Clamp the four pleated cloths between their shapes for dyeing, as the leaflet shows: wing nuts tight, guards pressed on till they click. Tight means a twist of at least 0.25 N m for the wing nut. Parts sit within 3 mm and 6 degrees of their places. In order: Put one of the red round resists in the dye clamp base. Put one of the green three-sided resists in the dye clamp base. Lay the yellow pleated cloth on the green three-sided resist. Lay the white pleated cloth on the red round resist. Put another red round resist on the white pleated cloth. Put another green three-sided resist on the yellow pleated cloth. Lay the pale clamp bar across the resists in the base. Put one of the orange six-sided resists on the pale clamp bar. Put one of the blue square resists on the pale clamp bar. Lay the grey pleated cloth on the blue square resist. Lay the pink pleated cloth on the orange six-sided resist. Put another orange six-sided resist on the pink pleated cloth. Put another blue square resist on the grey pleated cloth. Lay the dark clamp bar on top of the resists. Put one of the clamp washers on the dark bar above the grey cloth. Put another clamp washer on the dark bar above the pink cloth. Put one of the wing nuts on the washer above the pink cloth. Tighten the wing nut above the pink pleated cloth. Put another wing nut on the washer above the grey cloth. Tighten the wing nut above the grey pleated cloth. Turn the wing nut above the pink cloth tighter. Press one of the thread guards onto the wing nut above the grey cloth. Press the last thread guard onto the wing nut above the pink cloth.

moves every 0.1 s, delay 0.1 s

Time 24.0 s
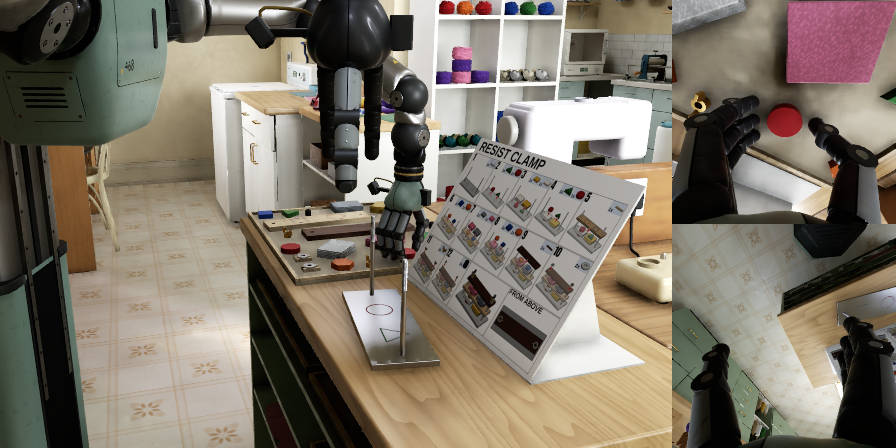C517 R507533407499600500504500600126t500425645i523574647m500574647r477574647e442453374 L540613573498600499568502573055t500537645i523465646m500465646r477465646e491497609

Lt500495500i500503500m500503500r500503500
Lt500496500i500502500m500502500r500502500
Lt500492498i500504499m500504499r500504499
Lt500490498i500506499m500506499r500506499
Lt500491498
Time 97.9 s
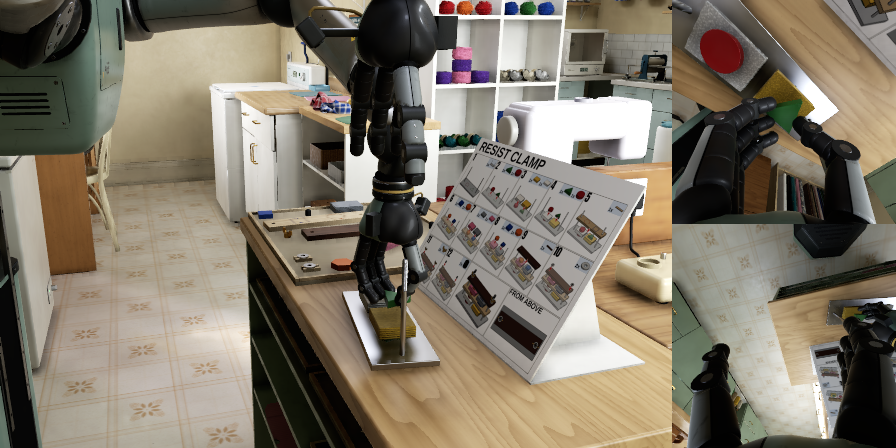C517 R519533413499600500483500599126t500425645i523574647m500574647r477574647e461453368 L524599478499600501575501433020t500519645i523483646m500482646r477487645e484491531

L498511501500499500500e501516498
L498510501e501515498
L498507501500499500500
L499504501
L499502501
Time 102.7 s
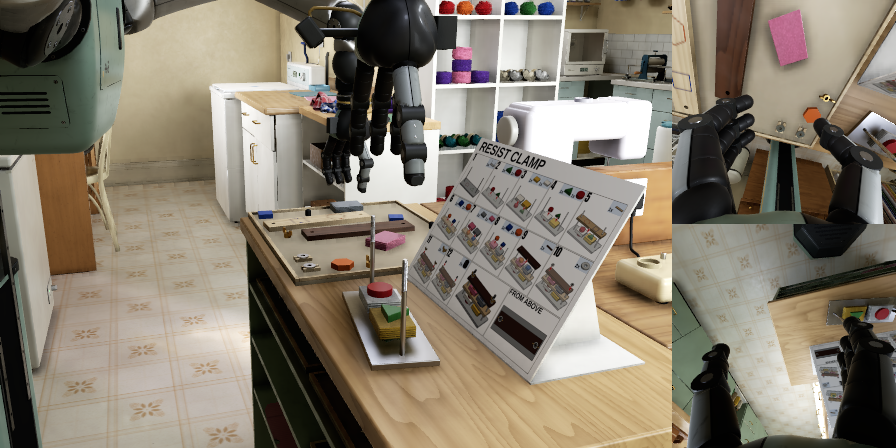C517 R519533414499600500483500599126t500425645i523574647m500574647r477574647e461453368 L510580588499600501550501413069t500544644i523457646m500458646r477457646e448478616

L491514559501505500500
L491513559501506499500e484517513
L491514560501506499500
L491516558500505500500
L493517554500505500500e497518504
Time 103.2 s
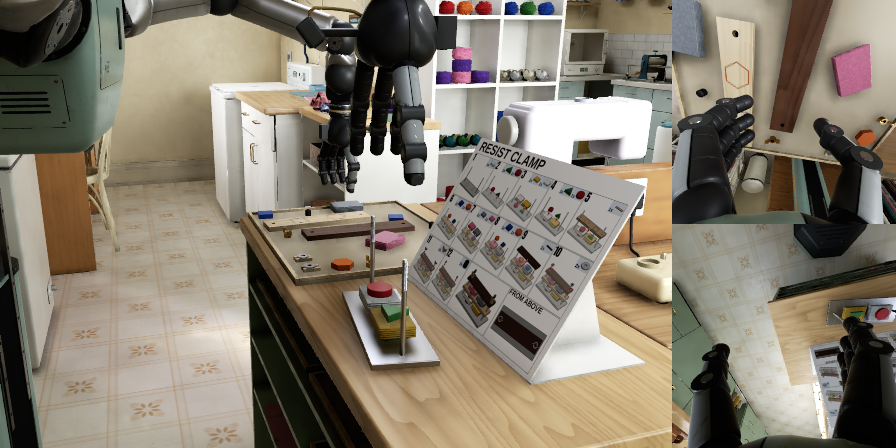C517 R519533414499600500483500599126t500425645i523574647m500574647r477574647e461453368 L506588620499600501541501409069t500544644i523457646m500458646r477457646e439486623

L493521544501504500500
L494523531501503500500
L498519515
L499513504
L499506499
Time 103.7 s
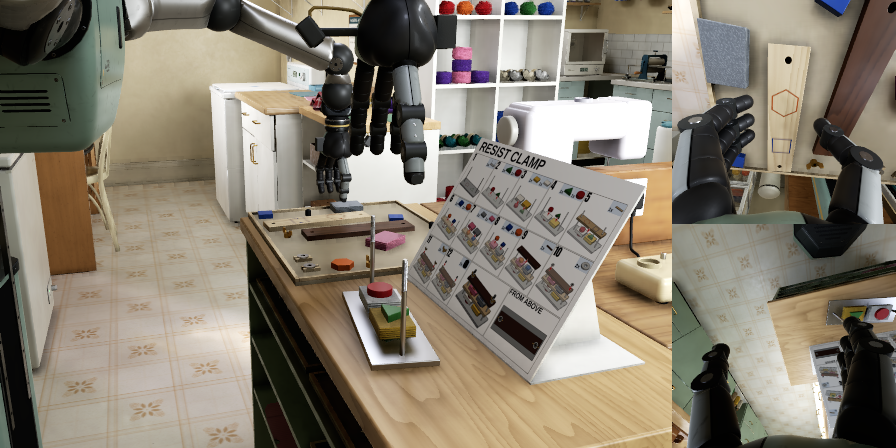C517 R519533414499600500483500599126t500425645i523574647m500574647r477574647e462453368 L504600638498600501535502406069t500544644i523457646m500458646r477457646e440493623

hold
L499499499
hold
hold
hold
L499499498
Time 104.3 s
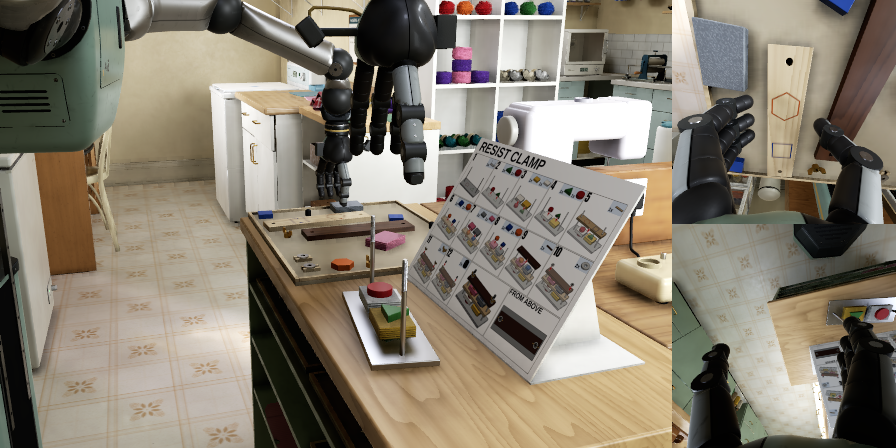C517 R519533414499600500483500599126t500425645i523574647m500574647r477574647e462453368 L504601638499600501535502407069t500544644i523457646m500458646r477457646e440493623

L500499497
hold
hold
hold
L493500498
L487501495
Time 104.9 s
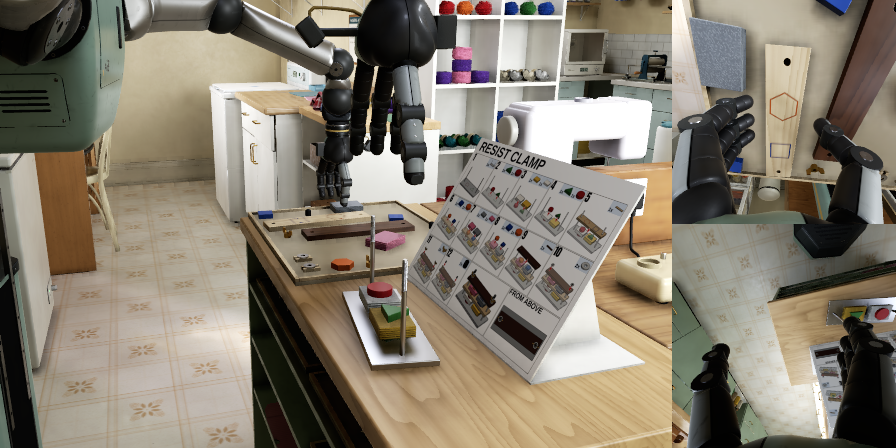C517 R519533414499600500483500599126t500425645i523574647m500574647r477574647e462453368 L504601637499600501535502407069t500544645i523457646m500458646r477457646e440493623

L480503492
L475505490
L477512491
L484518494
L492521497
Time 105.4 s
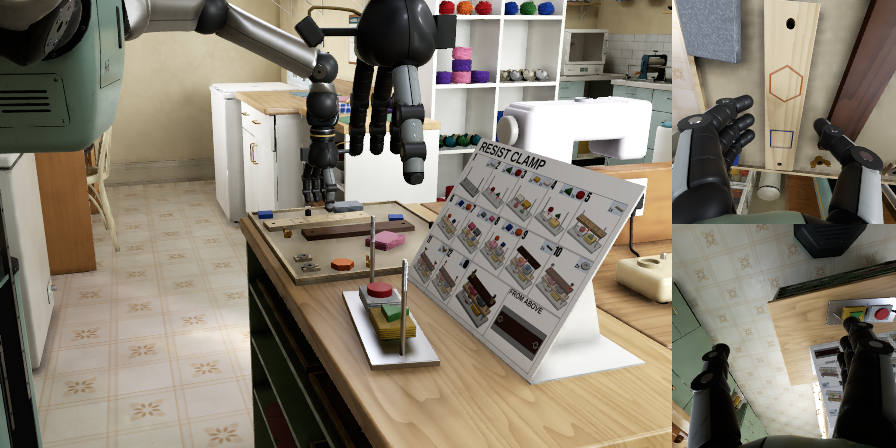C517 R518533414499600500483500599126t500425645i523574647m500574647r477574647e462453368 L494605633499600502535502406069t500544644i523457646m500458646r477457646e431495628

L498518499
L499512499
L499506499
L498503499
hold
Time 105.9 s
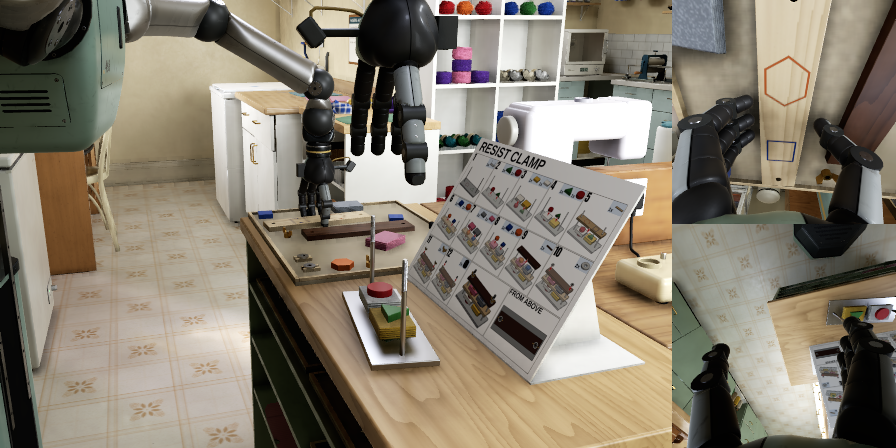C517 R519533414499600500483500599126t500425645i523574647m500574647r477574647e462453368 L493613633498600501535502407069t500544644i523457646m500458646r477457646e432498627

L499499500
hold
hold
hold
Lt500496500i500504500m500504500r500504500
Lt500492500i500507500m500507500r500507500
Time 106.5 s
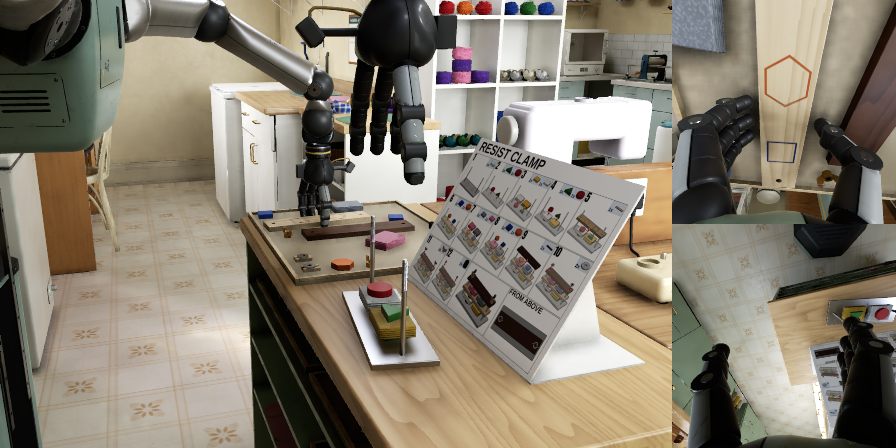C517 R519533414499600500483500599126t500425645i523574647m500574647r477574647e462453368 L493613633499600501535502406069t500544644i523458646m500458646r477457646e432498627

Lt500489500i500510500m500510500r500510500
Lt500498500i500501500m500501500r500501500
Lt500492500i500504500m500504500r500504500
Lt500487498i500506499m500506499r500506499
Lt500480496i500511499m500511499r500511499
hold
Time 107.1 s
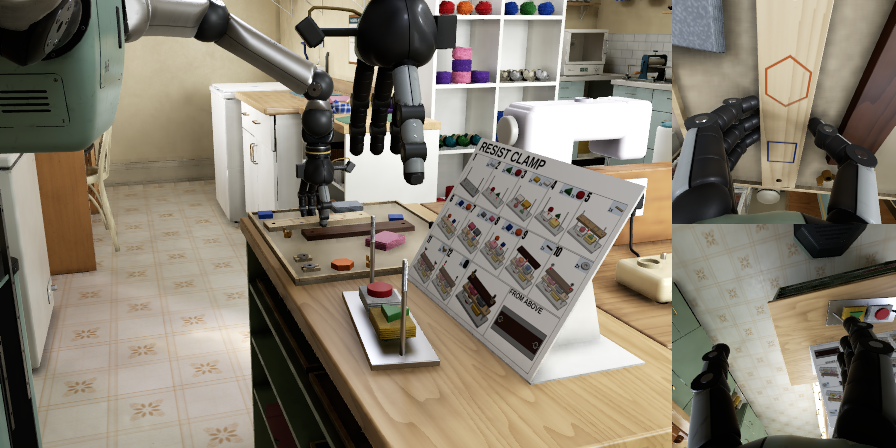C517 R519533414499600500483500599126t500425645i523574647m500574647r477574647e462453368 L493613633499600501535502407051t500535645i523466647m500466646r477466646e432498627

Lt500481495i500511498m500511498r500511498
Lm500511498
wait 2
L499493499
L499485499
L500473497500499500500
L500463493500497500500
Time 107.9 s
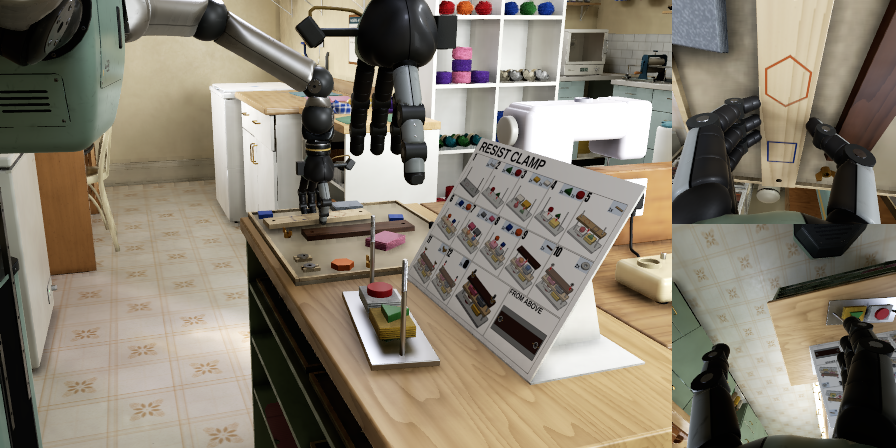C517 R519533414499600500483500599126t500425645i523574647m500574647r477574647e462453368 L493609633498600501536502407051t500535644i523466646m500466646r477466646e430496628

L502457481500494500500
L503459469500490500500e498485500
L505467457500486500500e505485497
L506478450500483500500
L507486447500482501500
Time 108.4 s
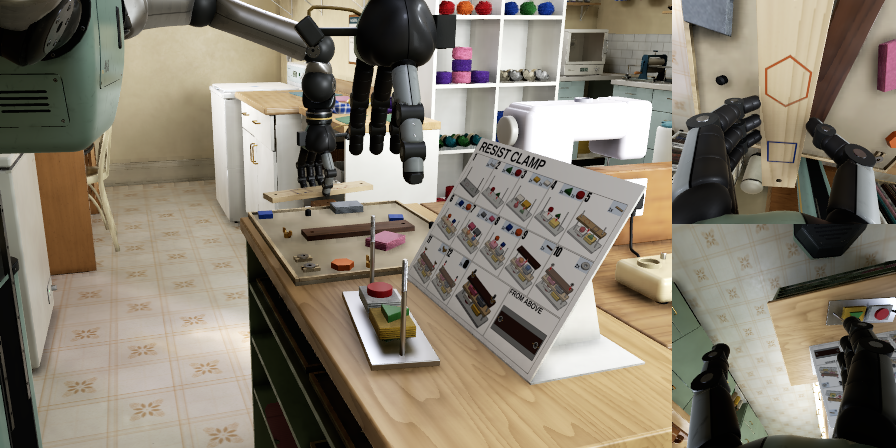C517 R518533414499600500483500599126t500425645i523574647m500574647r477574647e461454368 L495589615499600502555502417051t500535644i523466646m500466646r477466646e429488628

L506492451500483501500
L504499459500486500500
L503505470500489500500
L501509483499494500500
L500508494
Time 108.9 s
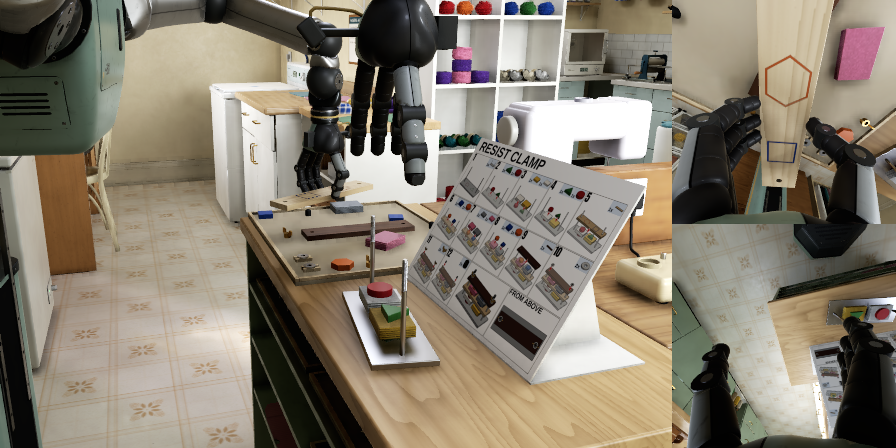C517 R519533414499600500483500599126t500425645i523574647m500574647r477574647e461454368 L498589596498600502572503431051t500535644i523466646m500466646r477466646e438489624

L499505500
hold
hold
hold
B503499495
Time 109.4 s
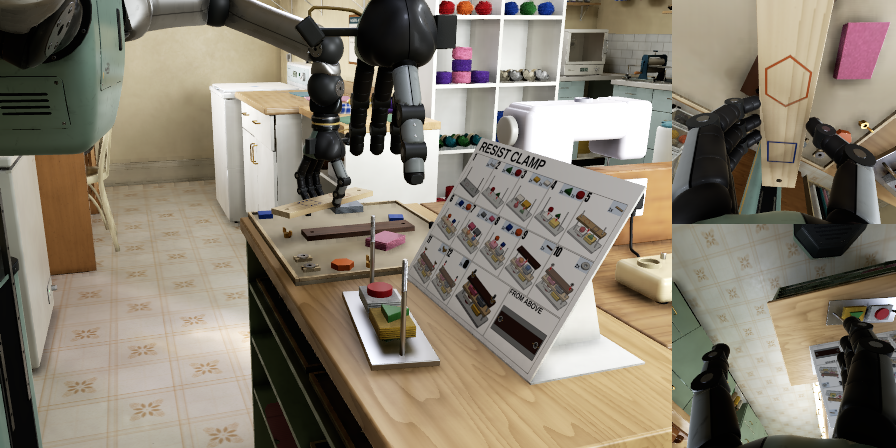C517 R519533414499600500483500599126t500425645i523574647m500574647r477574647e461454368 L498591596498600501573502431051t500535644i523466646m500466646r477466646e438490624

B512497481
B522495464
B528494455
L503500497 B527494457
B520496470
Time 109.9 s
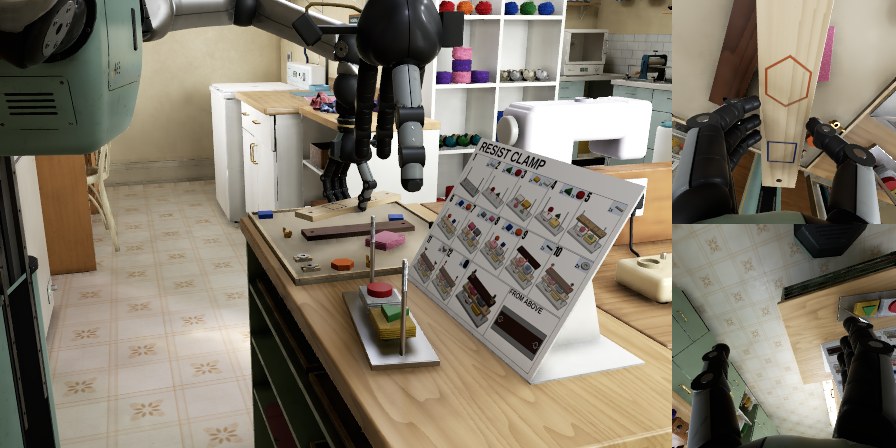C517 R521534398499600500496500600126t500425645i523574647m500574647r477574647e458453360 L523592581498600501564502423051t500535644i523466646m500466646r477466646e466490616

hold
hold
hold
hold
hold
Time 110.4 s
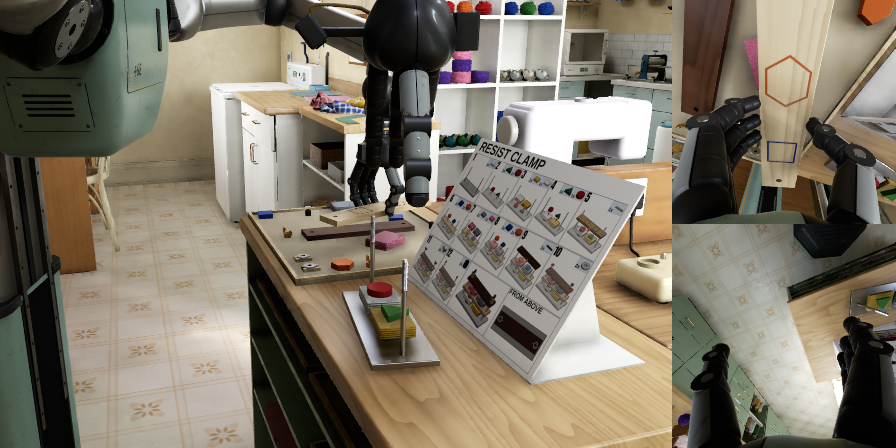C517 R518532395500600500498500600126t500425645i523574647m500574647r477574647e456454358 L524590579499600501562502421051t500535644i523466646m500466646r477466646e470490615

hold
hold
hold
hold
hold
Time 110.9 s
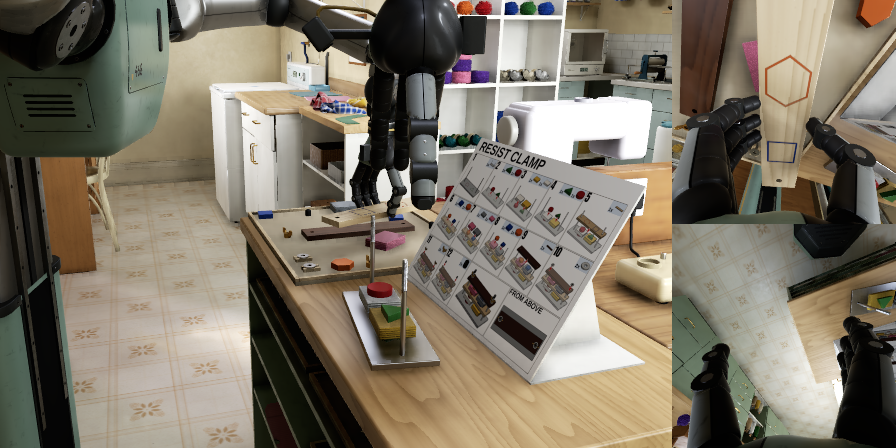C517 R520534395499600500498500600126t500425645i523574647m500574647r477574647e457454358 L526591578498600502562502421051t500535644i523466646m500466646r477466646e470490615

L499493499
L500486496500499500500
L500477484500495500500
L498470471500490500500e511480489
L498467460500486500500e518468480
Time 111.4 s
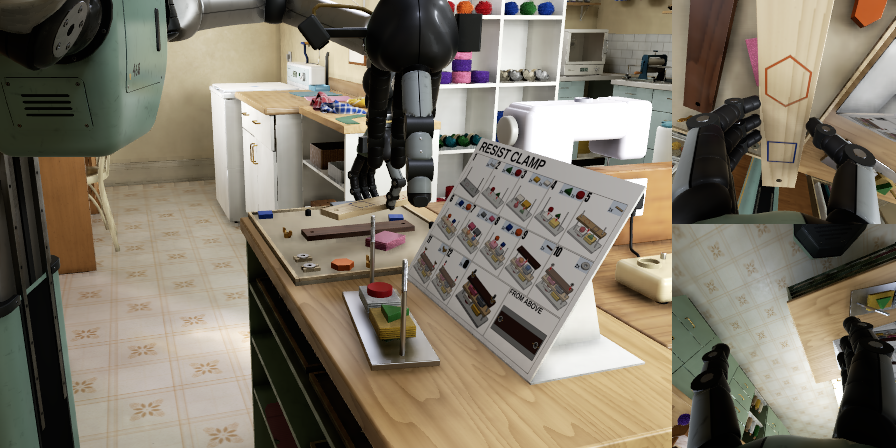C517 R520533395499600500498500600126t500425645i523574647m500574647r477574647e457454358 L526584574498600501566502425051t500535644i523466646m500466646r477466646e472485613

L498468453500484500500e521471476
L498473447500482501500e524475472
L498479446500481501500e526478467
L498484444500481500500e527485465
L497488443500480500500e526486462
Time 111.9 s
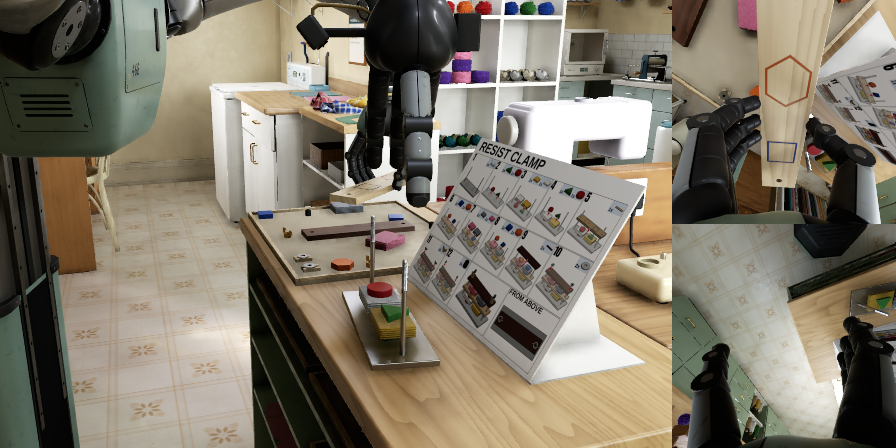C517 R520533395499600500498500600126t500425645i523574647m500574647r477574647e457454358 L525570547498600502586503450051t500535644i523466646m500466646r477466646e484472598

L497492443500480500500e526486457
L498494442500480500500e525492457
L498496441499479500500e524500457
L498499443499479500500e522504456
L498500444499480500500
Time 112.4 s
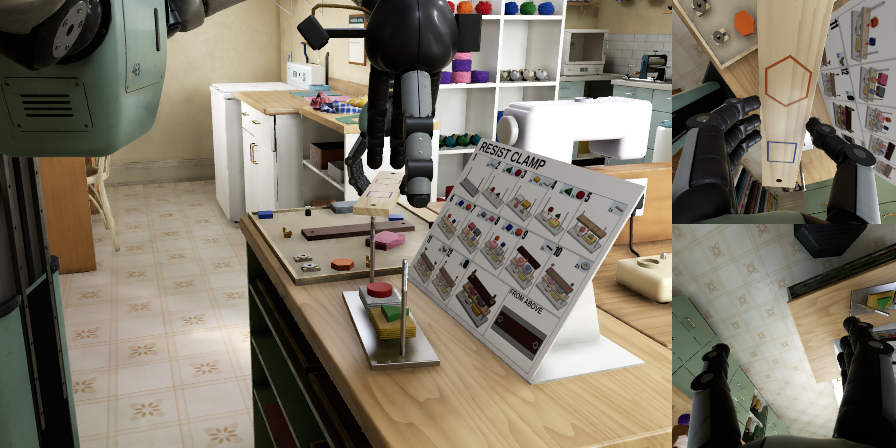C517 R520534395499600500498500600126t500425645i523574647m500574647r477574647e457454358 L524567512498600501599503489051t500535644i523466646m500466646r477466646e497468575

L497500446500481500500e516501453
L497506458500485500500e510498459
L499511471499490499500e507503471
L499512485499494499500
L499510496
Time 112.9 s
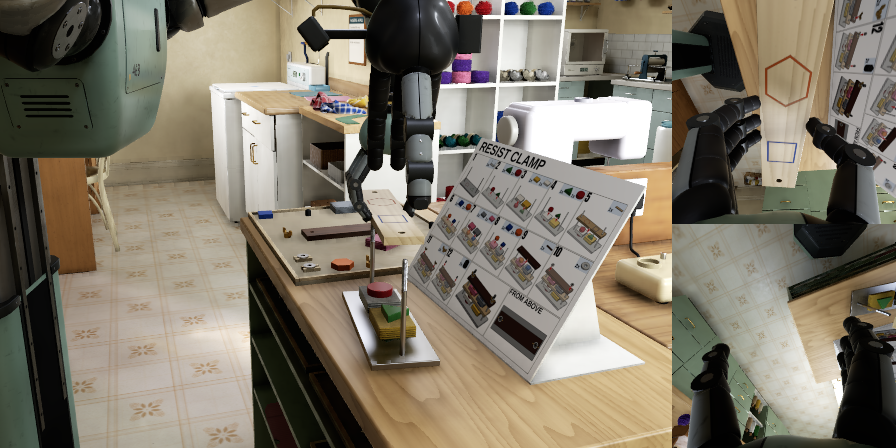C517 R520534394499600500498500600126t500425645i523574647m500574647r477574647e457453358 L524571492498600501599502513051t500535644i523466646m500466646r477466646e502470556

L499506502
hold
hold
hold
hold
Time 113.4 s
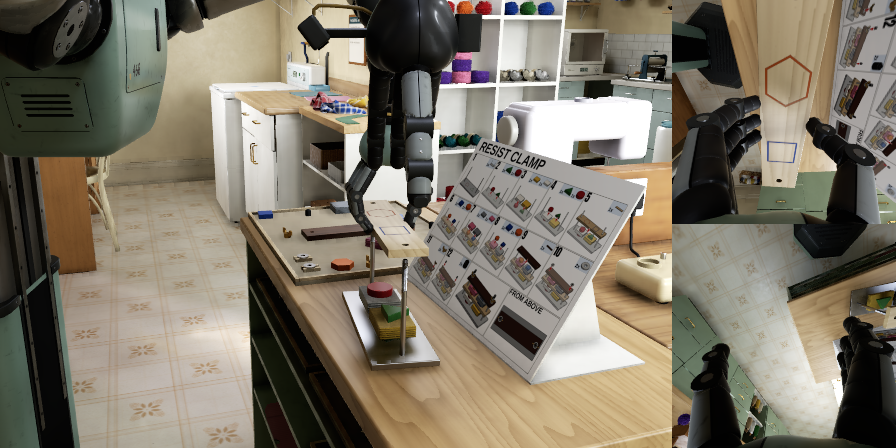C517 R520533395499600500498500600126t500425645i523574647m500574647r477574647e457454358 L523573491498600500599502514051t500535644i523466646m500466646r477466646e503471556

hold
L499499503
hold
L499499502
hold
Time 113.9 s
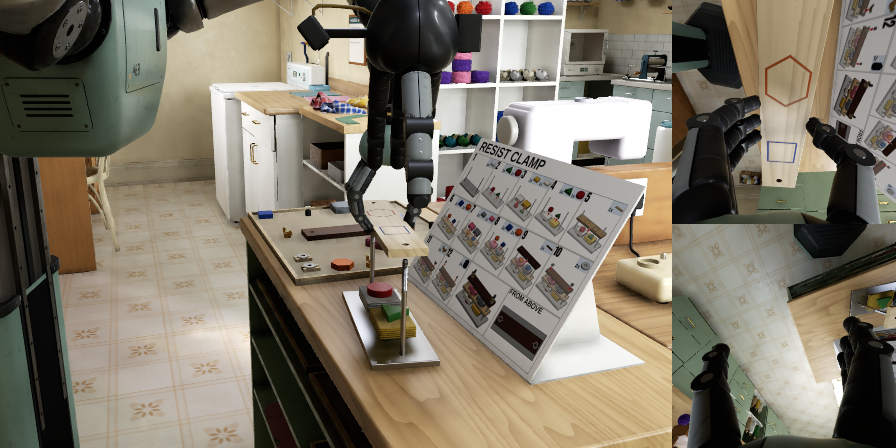C517 R520533395499600500498500600126t500425645i523574647m500574647r477574647e457454358 L524573492498600500599502514051t500535644i523466646m500466646r477466646e503471556

hold
L499501501
L499503500501500500500
L499503500
L499502500
L499502501
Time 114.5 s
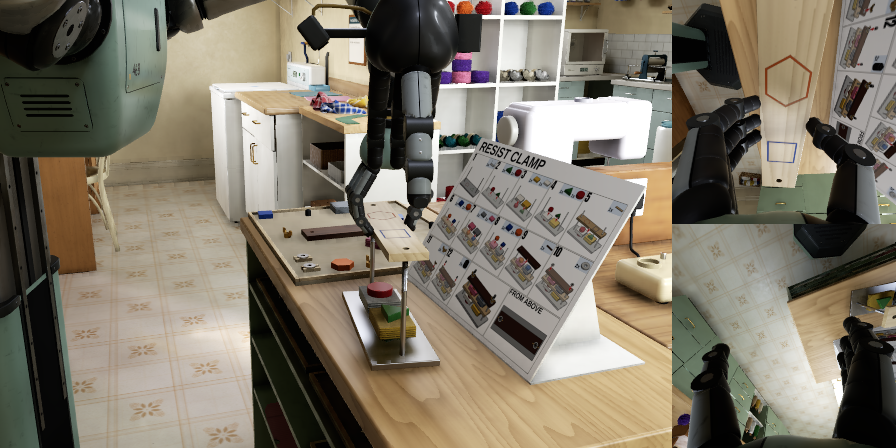C517 R520534395499600500498500600126t500425645i523574647m500574647r477574647e457454358 L524575491498600501599502514051t500535644i523466646m500466646r477466646e503472555

L499502501
L498502501
L498503501
L498503501
L499503501
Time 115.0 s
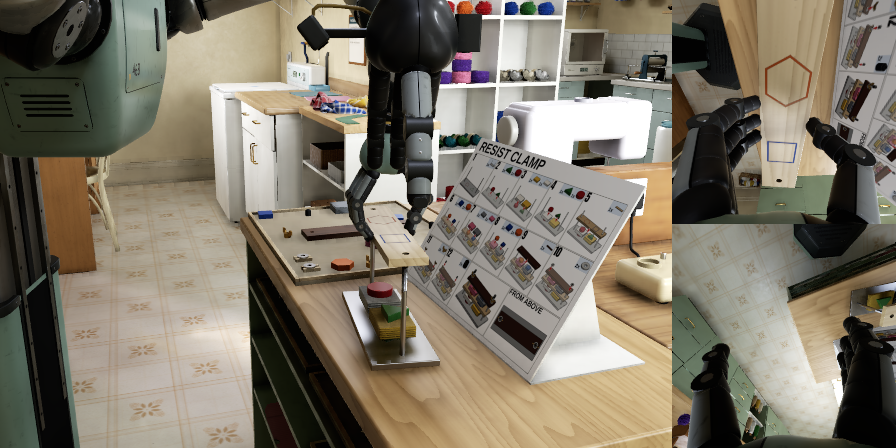C517 R520533395499600500498500600126t500425645i523574647m500574647r477574647e457454358 L524577492498600501599502514051t500535644i523466646m500466646r477466646e504473555

hold
L499500501
hold
hold
L499501501
L499505501499500500500
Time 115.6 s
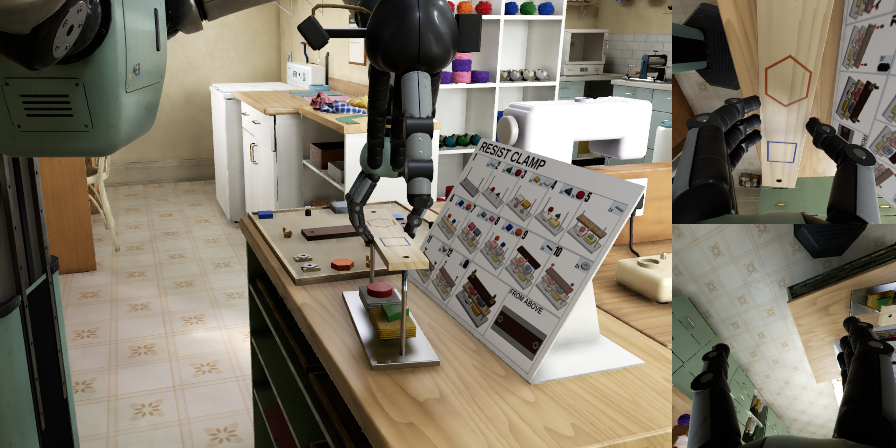C517 R520533395499600500498500600126t500425645i523574647m500574647r477574647e457454358 L524578492498600501599502514051t500535644i523466646m500466646r477466646e504474555

L499512501
L499517501
L498518501
L499516501
L499512501
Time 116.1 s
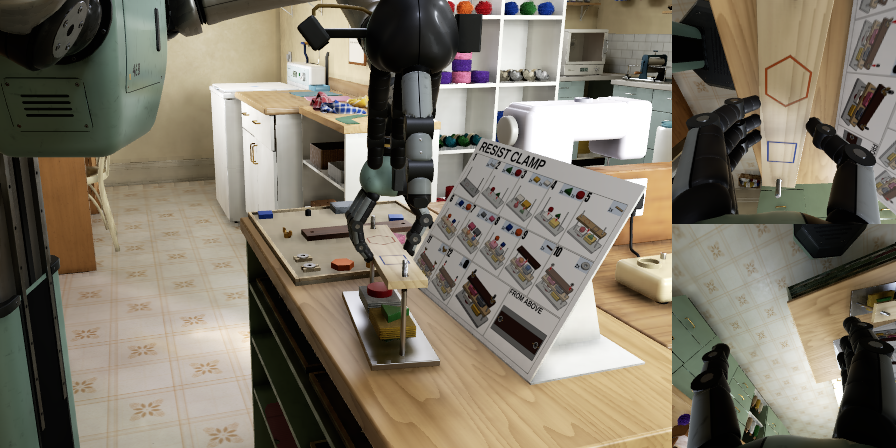C517 R520533395499600500498500600126t500425645i523574647m500574647r477574647e457454358 L524586491497600501599502514051t500535644i523466646m500466646r477466646e505480554

L499507501
hold
hold
hold
L499500501
L499502501
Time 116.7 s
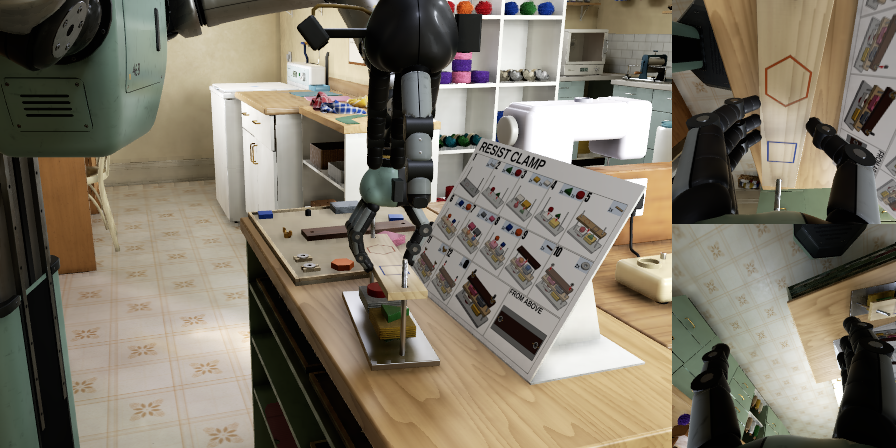C517 R520533395499600500498500600126t500425645i523574647m500574647r477574647e457454358 L524589491498600500599502514051t500535644i523466646m500466646r477466646e506481554

L498504501
L498505501
L499505501
L499504501
L499504501
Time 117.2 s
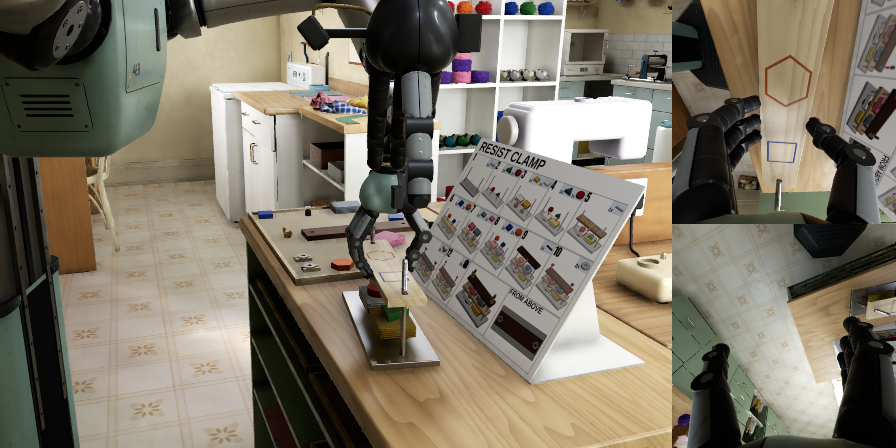C517 R520533395499600500498500600126t500425645i523574647m500574647r477574647e457454358 L524592491498600500599502514051t500535644i523466646m500466646r477466646e506483553

L499505501
L499505501
L498505501
L498504501
L499504501e500500495
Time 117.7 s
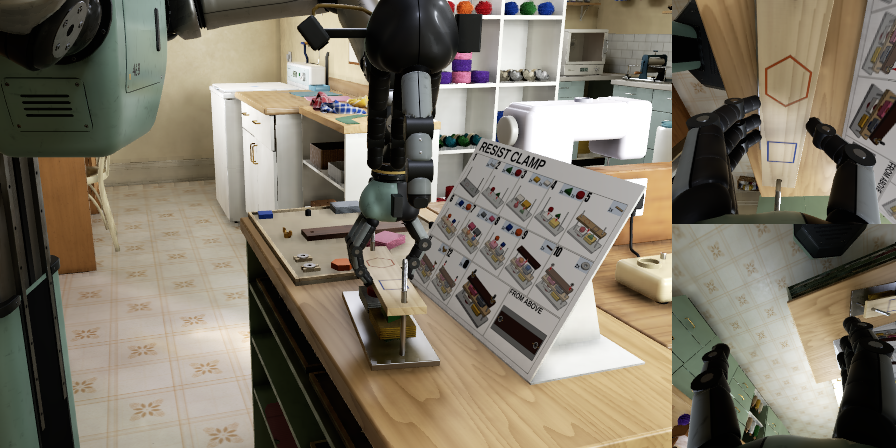C517 R520533395499600500498500600126t500425645i523574647m500574647r477574647e457454358 L524595492498600501599502514051t500535644i523466646m500466646r477466646e506485553

L499505500e501502495
L499504501e501504497
L499504501
L499505501
L499505501
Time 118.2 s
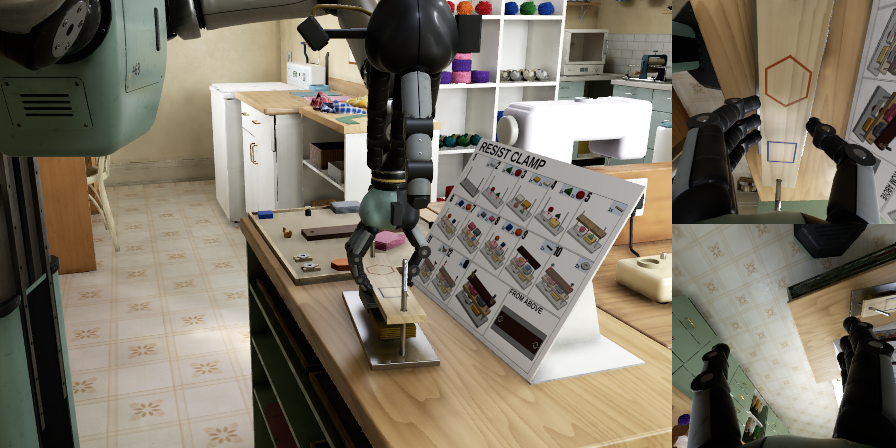C517 R520534395499600500498500600126t500425645i523574647m500574647r477574647e457453358 L524598491498600501599502514051t500535644i523466646m500466646r477466646e507486552

L499505501
L499504501
L499504501
L499505501
L499503501
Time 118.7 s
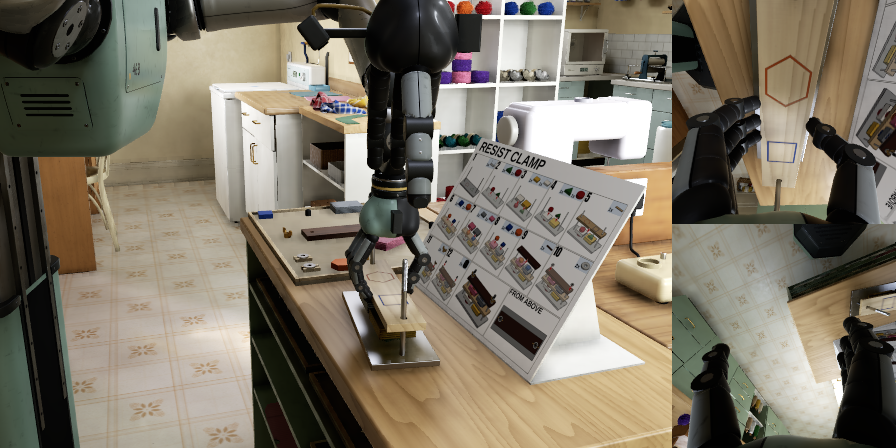C517 R520533395499600500498500600126t500425645i523574647m500574647r477574647e457453358 L524601491498600500599502514051t500535644i523466646m500466646r477466646e507489551

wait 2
Lt500488498i500507499m500507499r500506499
Lt500497500i500502500m500502500r500502500
Lt500501500i500499500m500499500r500499500
hold
Lt500500499i500499500m500499500r500499500
Lt500501500i500499500m500499500r500499500
Lt500503500i500496500m500496500r500496500
Lt500505500i500495500m500495500r500495500
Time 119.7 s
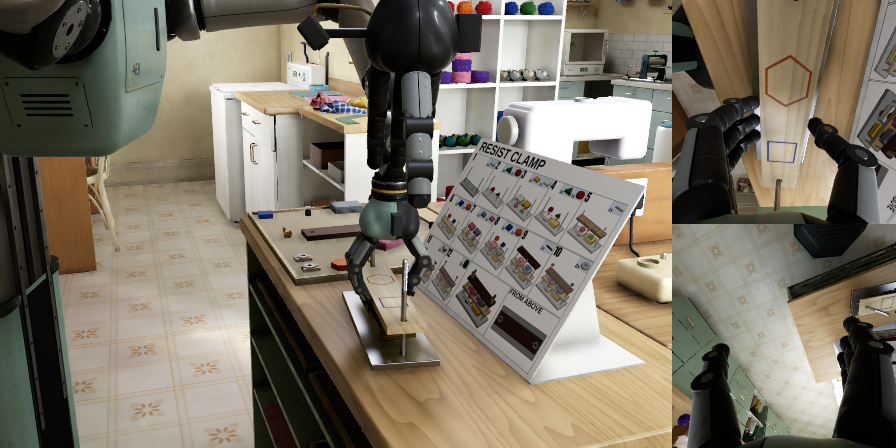C517 R520533395499600500498500600126t500425645i523574647m500574647r477574647e457453358 L524601491498600500599502514057t500538645i523463647m500463647r477463646e507489551

Li500496500m500496500r500496500
hold
hold
hold
L499493501t500497500i500502500m500502500r500502500
L499484501t500499500i500501500m500501500r500501500
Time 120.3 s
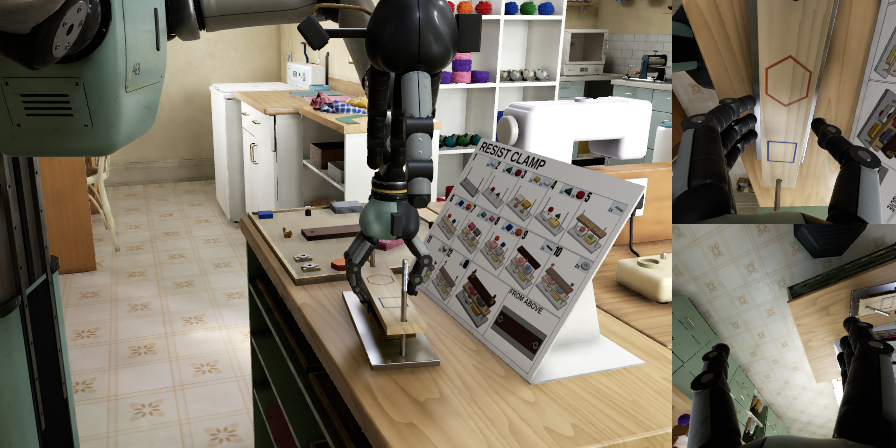C517 R520533395499600500498500600126t500425645i523574647m500574647r477574647e457453358 L524601491498600501599502514064t500542644i523460647m500460647r477460646e507488552

L498470500t500494500i500503500m500503500r500503500
L498458500t500499500i500501500m500501500r500501500
L498448501e493467505
L498444504t500493500i500504500m500504500r500504500e490463508
L495450516500504500500t500499500i500501500m500501500r500501500
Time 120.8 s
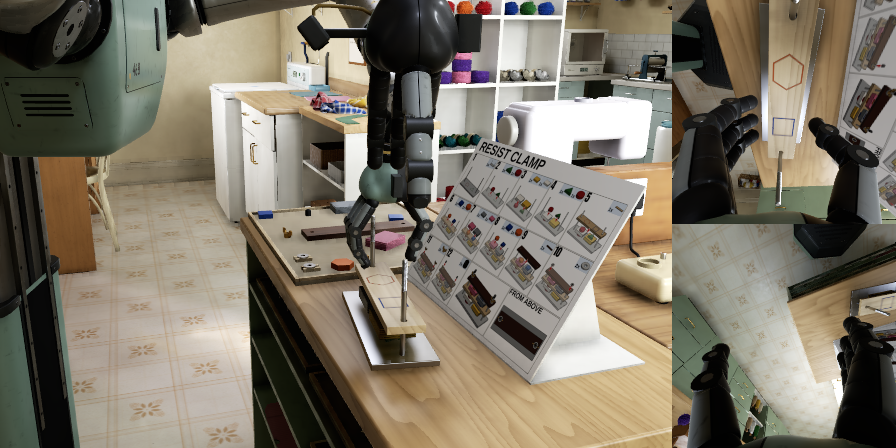C517 R520534395499600500498500600126t500425645i523574647m500574647r477574647e457454358 L524580491498600500599502514059t500539645i523462647m500462647r477462646e503473556

L491463532500508500500t500497500i500502500m500502500r500502500
L488481547500511501500t500501500i500501500m500501500r500501500
L485500555500512501500
L484513557500513500500
L485519555500514500500e483508541
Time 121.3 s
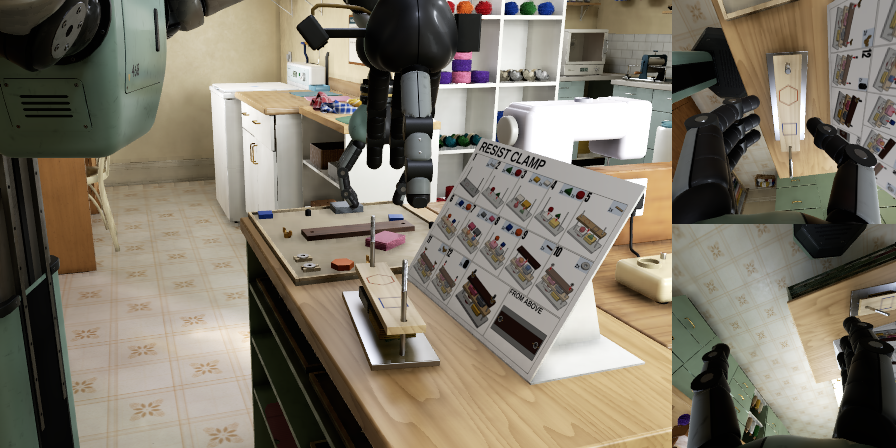C517 R520533395499600500498500600126t500425645i523574647m500574647r477574647e457454358 L518570516498600500600502494054t500536645i523464647m500464647r477465647e495468579

L485523553501513500500e482509539
L485525551501512500500e481513538
L486528550500512500500e480517536
L486530549500512500500e478527538
L487533547500511500500e477537537
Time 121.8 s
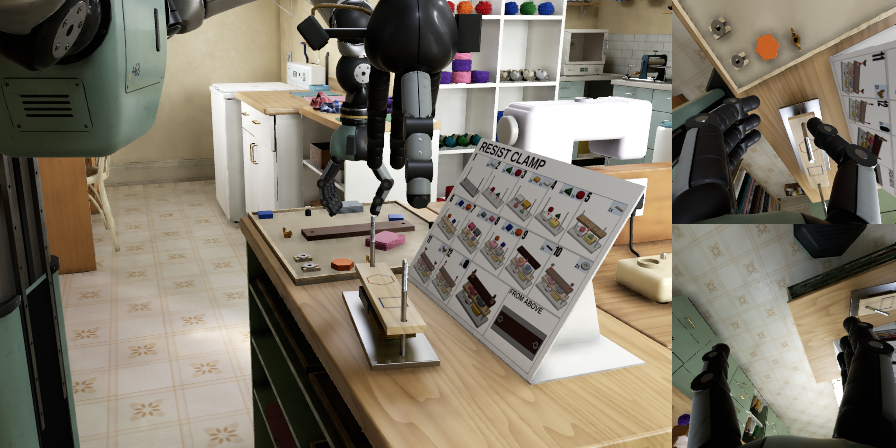C517 R520533395499600500498500600126t500425645i523574647m500574647r477574647e457454358 L511583541498600501596502473054t500537645i523464647m500465647r477465647e483476601

L488535541500509500500e479537529
L492535529501507500500e487532518
L495532516501504500500e495529508
L498522506e499521503
L499513501e502510499
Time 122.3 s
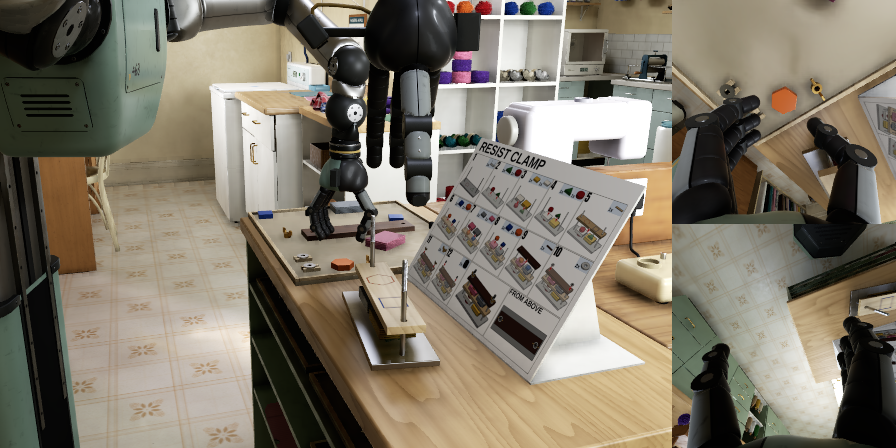C517 R520533395499600500498500600126t500425645i523574647m500574647r477574647e457454358 L507601557497600501592503461054t500537645i523464647m500465647r477465647e476493610

L499506500500500499500
hold
hold
hold
hold
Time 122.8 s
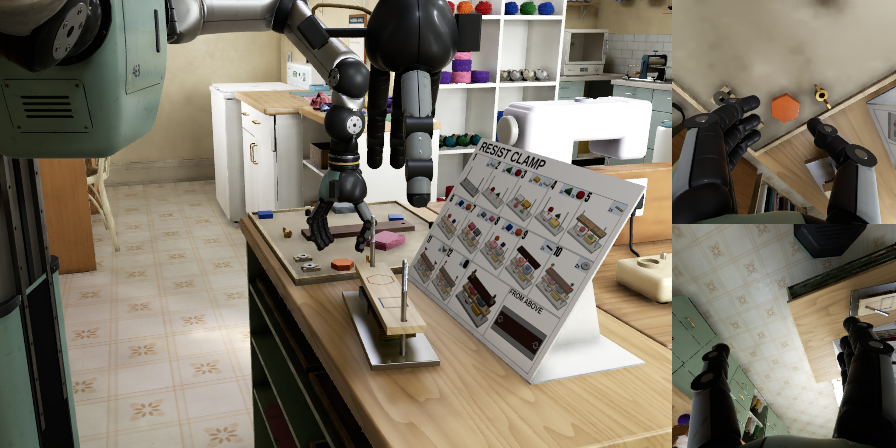C517 R520533395499600500498500600126t500425645i523574647m500574647r477574647e457454358 L507604557498600501592503461054t500537645i523464647m500465647r477465647e477493610

hold
L500499499
L500499498
hold
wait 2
L498506501
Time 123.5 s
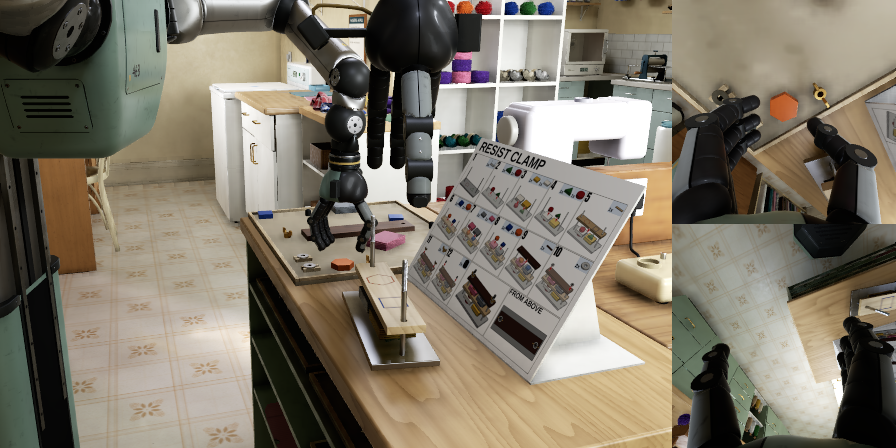C517 R520533395499600500498500600126t500425645i523574647m500574647r477574647e457454358 L507604556498600501592503461054t500537645i523464647m500465647r477465647e477493610

L498513501499500500500
L498517501
L499517501
L499513501
L499508500
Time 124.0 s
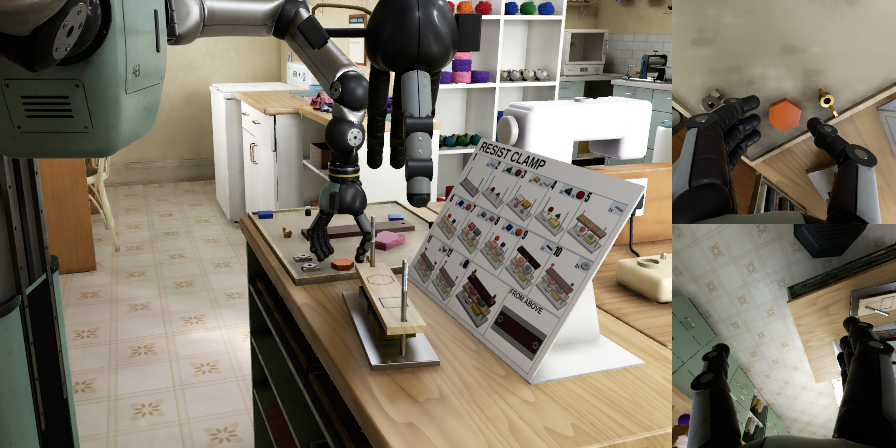C517 R520533395499600500498500600126t500425645i523574647m500574647r477574647e457454358 L507611556498600501592502461054t500537645i523465647m500465647r477465647e478498609

L499504500500500500500
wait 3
L498499500
Lr500498501
hold
L499499500
Lr500497501
hold
